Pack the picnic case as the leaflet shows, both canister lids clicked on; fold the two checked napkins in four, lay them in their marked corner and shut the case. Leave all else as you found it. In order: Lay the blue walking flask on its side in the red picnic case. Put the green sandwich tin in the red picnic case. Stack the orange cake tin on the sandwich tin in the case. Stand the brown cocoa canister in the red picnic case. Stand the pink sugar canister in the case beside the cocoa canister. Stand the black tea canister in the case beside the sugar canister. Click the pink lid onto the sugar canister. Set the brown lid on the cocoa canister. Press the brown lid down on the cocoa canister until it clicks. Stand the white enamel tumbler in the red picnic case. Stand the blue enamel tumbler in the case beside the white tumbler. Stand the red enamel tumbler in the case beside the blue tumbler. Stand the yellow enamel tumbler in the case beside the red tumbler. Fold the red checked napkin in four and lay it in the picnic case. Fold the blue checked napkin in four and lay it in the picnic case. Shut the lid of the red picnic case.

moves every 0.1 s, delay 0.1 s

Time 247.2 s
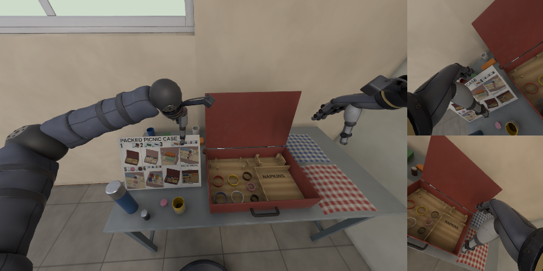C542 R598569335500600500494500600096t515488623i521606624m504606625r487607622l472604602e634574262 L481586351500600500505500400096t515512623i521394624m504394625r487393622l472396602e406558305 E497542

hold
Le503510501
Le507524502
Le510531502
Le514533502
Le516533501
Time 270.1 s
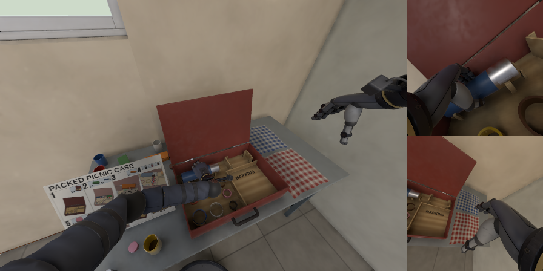C542 R598569335500600500494500600096t515488623i521606624m504606625r487607622l472604602e634574261 L497674362483591538532542415051t515487625i521421625m504421625r488421622l473424609e443613292 E497542

L500502500
L500500499
hold
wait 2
L500501500t500476496i500513499m500507499r500503500l500501500
Lt500501500i500501500m500501500r500501500l500500501
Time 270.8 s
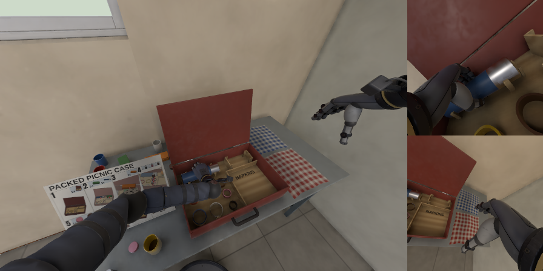C542 R598569335500600500494500600096t515488623i521606624m504606625r487607622l472604602e634574261 L497675363483591539532542415051t515487625i521421625m504421625r487421622l473424609e444613292 E497542

Lt500501500i500499500m500499500r500498500l500498500
Lt500502500i500497500m500497500r500497500l500497500
Lt500502500i500496500m500496500r500496500l500496499
Lt500508499i500492500m500492500r500493500l500489500
Lt500507500r500493500l500490500
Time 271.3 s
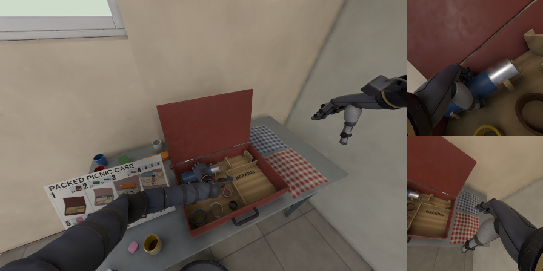C542 R598569335500600500494500600096t515488623i521606624m504606625r487607622l472604602e634574261 L497676363483591538532542415058t515490625i521417626m504417626r487418622l473421609e444613292 E497542

Lt500503500i500498500m500498500r500497500l500495500
hold
Ll500499500
Lt499500500l500498500
L499500500
hold
L500497499
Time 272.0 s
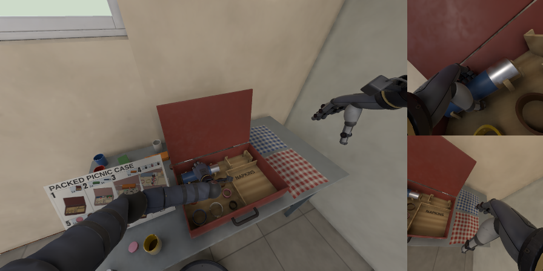C542 R598569335500600500494500600096t515488623i521606624m504606625r487607622l472604602e634574262 L497675363483591538532542415066t515494624i521413626m504413626r487412622l473410609e444613292 E497542

L501491496t499500500
L503484494t500499500
L504479491
L504475490
L503471490499501500500e491492507
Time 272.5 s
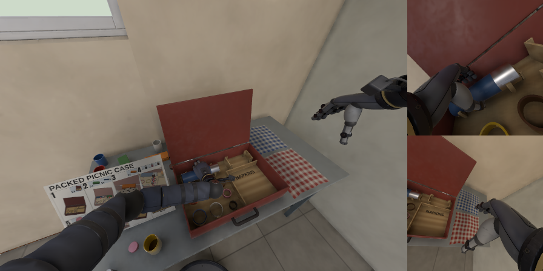C542 R598569335500600500494500600096t515488623i521606624m504606625r487607622l472604602e634574262 L498667359483591539532542415066t515493624i521413626m504413626r487412622l473410609e441612293 E497542

L501467490498502500500e487489509
L498462489497503499500e482487509
L497468491497503499500
L498484495
hold
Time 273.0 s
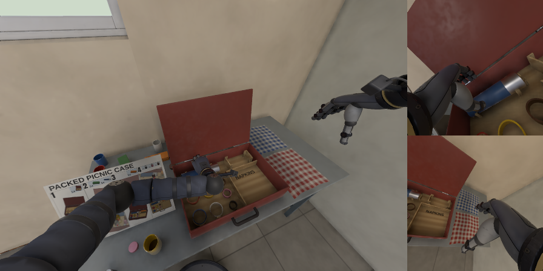C542 R598568335500600500494500600096t515488623i521606624m504606625r487607622l472604602e634574262 L498651354485592536529539412066t515493624i521413626m504413626r487412622l473410609e434606297 E497542

L500500500
hold
L498489498499501499500t500505500i500495500m500495500r500495500l500496499
L495470493497503498500
L492457490496505498500e480483508
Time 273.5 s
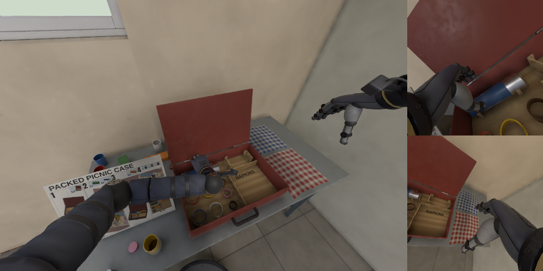C542 R598569335500600500494500600096t515488623i521606624m504606625r487607622l472604602e633574261 L497645353487593534527536411073t515497625i521409626m504409626r487409622l473408608e431605297 E497542

L490453488495506498500e478480508
L486454489494506498500e475480506
L480457490495507498500e470480503
L473461490495509499500
L467465491495510499500
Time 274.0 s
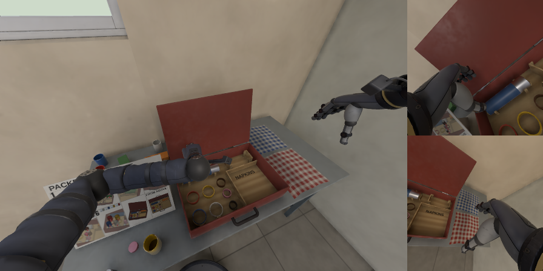C542 R598568335500600500494500600096t515488623i521606624m504606625r487607622l472604602e633574262 L490623347494596528518528406075t515498624i521408626m504408626r487408622l473408608e419596300 E497542

L461470493496510499500
L457477494496511499500
L455481495497511500500e447477472
L453484496497511500500
L453485497497511500500
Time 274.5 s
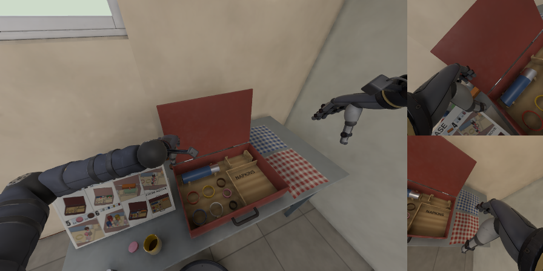C542 R598568335500600500494500600096t515488623i521606624m504606625r487607622l472604602e634574262 L468610343500598522499522402075t515498624i521408626m504408626r487408622l473408608e394586290 E497542

L453486497497511500500
L452487498497512500500
L452489500497512500500
L452492504498512501500
L452495507498512501500
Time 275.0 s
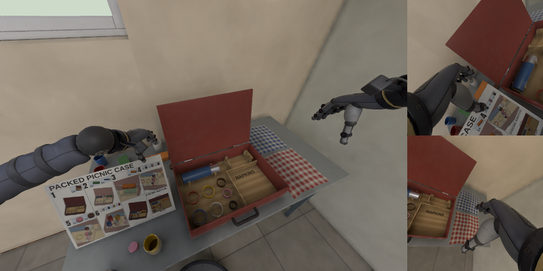C542 R598568335500600500494500600096t515488623i521606624m504606625r487607622l472604602e634574262 L440603343503599515475516405075t515498624i521408626m504408626r487408622l473408608e369571263 E497542

L452497511498513500500
L453500514498513500500
L454503518498513501500
L455507520499513501500
L457509523499513501500
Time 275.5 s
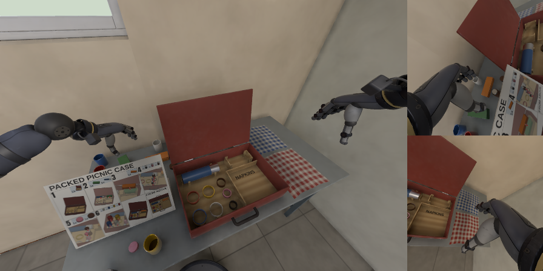C542 R598568335500600500494500600096t515488623i521606624m504606625r487607622l472604602e634574262 L415603351506599511453513413075t515498624i521408626m504408626r487408622l473408608e365567254 E497542

L459511524499513501500e505503515
L460511525499513501500
L459511526499513501500
L460511525499513501500
L460511525500512502500
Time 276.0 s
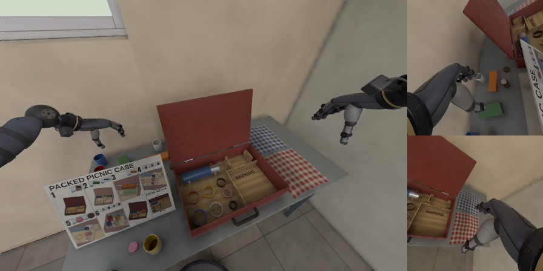C542 R598568335500600500494500600096t515488623i521606624m504606625r487607622l472604602e634574262 L393609364508599507433510426075t515498624i521408626m504408626r487408622l473408608e371571266 E497542

L464510522500510502500
L472507516499508501500
L483504510500505501500
L492502504500502501500
hold
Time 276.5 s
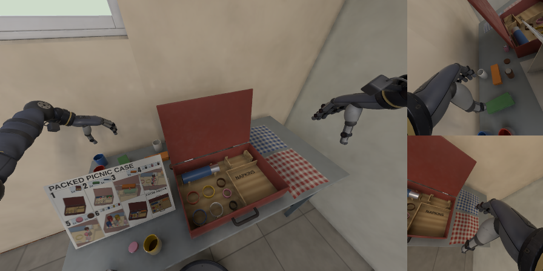C542 R598568335500600500494500600096t515488623i521606624m504606625r487607622l472604602e634574261 L380613371508600506424509436075t515498624i521408626m504408626r487408622l473408608e379571281 E497542

L499500499500500501500
hold
hold
hold
L500501500
hold
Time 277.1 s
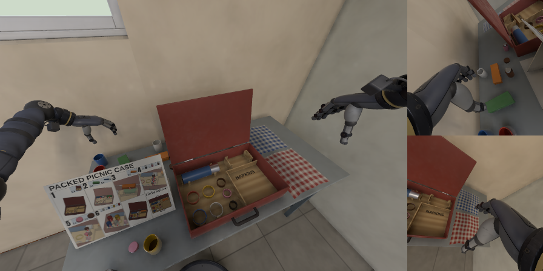C542 R598568335500600500494500600096t515488623i521606624m504606625r487607622l472604602e634574261 L380613371507600505424509436075t515498624i521408626m504408626r487408622l473408608e379571281 E497542

hold
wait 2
L500500498 B502500500
L500500496 B504500500
L500500495 B506500500
L501500494 B507500500
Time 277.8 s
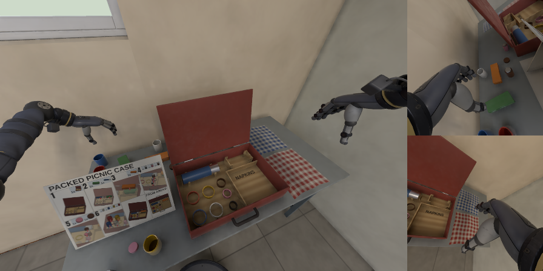C542 R598568335500600500494500600096t515488623i521606624m504606625r487607622l472604602e634574262 L380613370507600506424509436075t515498624i521408626m504408626r487408622l473408608e378571280 E497542

L501500491 B509500500
L500500489 B511500500
L501500488 B512500500
L501500488 B513500500
L500500486 B514500500
